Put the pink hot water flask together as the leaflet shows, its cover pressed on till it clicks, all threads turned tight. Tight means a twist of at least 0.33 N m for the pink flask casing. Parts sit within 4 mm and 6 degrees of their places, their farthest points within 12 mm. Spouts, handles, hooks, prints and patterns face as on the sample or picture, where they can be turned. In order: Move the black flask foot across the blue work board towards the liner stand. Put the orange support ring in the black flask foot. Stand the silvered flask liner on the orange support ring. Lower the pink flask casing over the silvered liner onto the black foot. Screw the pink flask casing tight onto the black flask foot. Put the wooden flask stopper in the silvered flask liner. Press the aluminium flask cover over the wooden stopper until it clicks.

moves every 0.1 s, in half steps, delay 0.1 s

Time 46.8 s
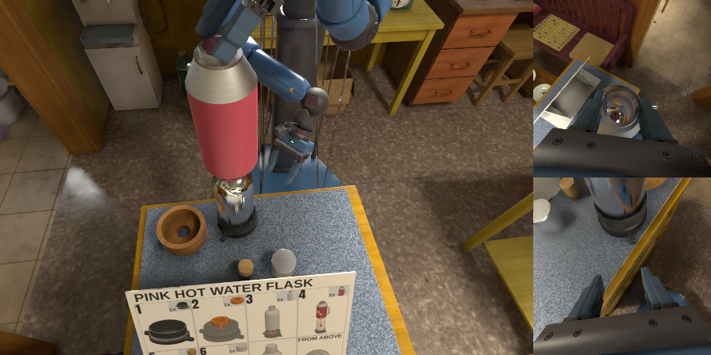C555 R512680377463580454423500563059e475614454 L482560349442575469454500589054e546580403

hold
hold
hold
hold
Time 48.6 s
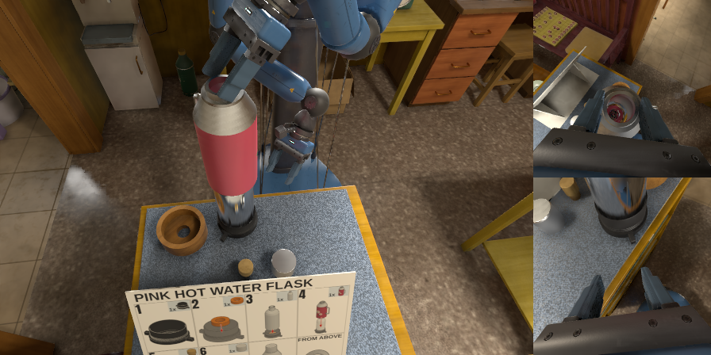C555 R513680377463580454423500563059e475614454 L482579348442575470454500589054e552591411

L501586502
L501592502
L501594502
L501588502
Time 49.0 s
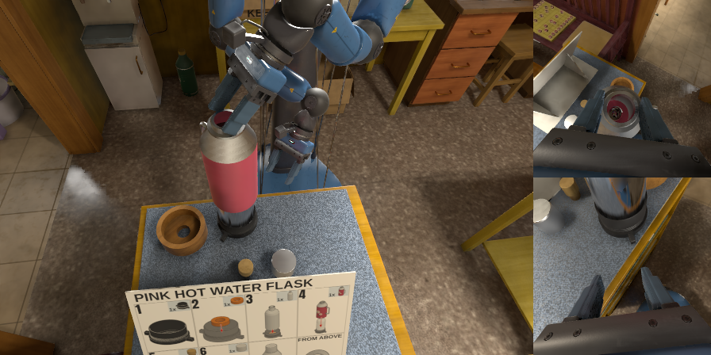C555 R513680377463580454423500563059e475614454 L482599348442575470454500589054e558598418

L501570502
L501548502
L501524502
hold
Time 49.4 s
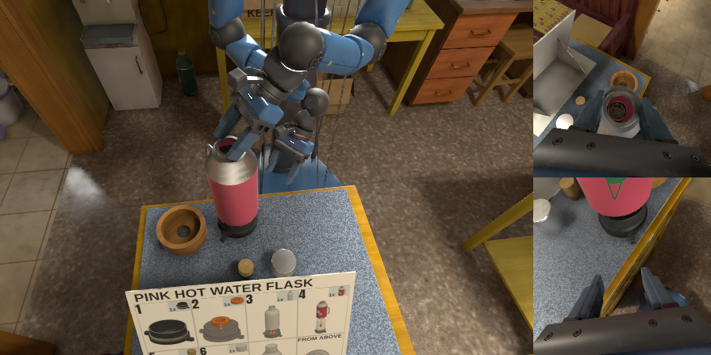C555 R513680377463580454423500563059e475614454 L482615348442575470454500589054e562602423

hold
L501496502
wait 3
L502498499
hold
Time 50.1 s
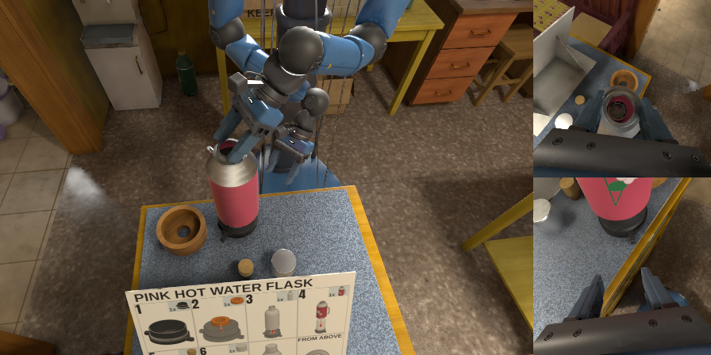C555 R513680377463580454423500563059e475614454 L482616348442576470454499589054e563603423

hold
hold
L501510502500500503500
L500522503
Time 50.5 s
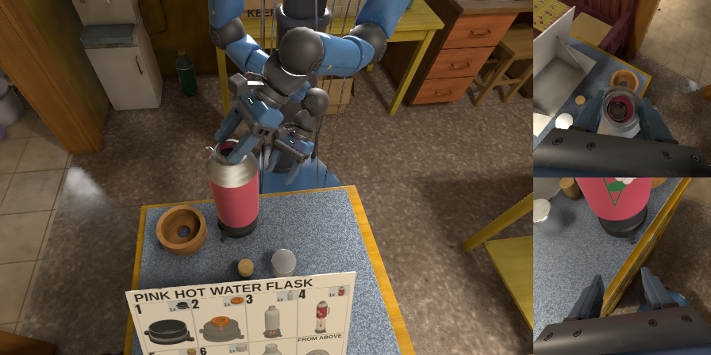C555 R513680377463580454423500563059e475614454 L482616348442575470454499589054e563603423

L501530502500500503500
L501528502
L501526502500500500500
L501524502
